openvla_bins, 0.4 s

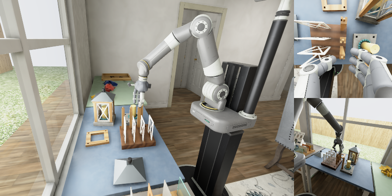R -56 36 1065, -15 91 39, -22 -41 88, 40, tips 0 -33 176, 30 30 178, 0 30 178, -30 31 178. Base. Camera 665, 6 -93 -36

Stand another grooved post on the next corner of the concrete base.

128 139 132 128 128 128 67 128 128 128 128 128 128 128 128 128 128 128 128 128 128 128
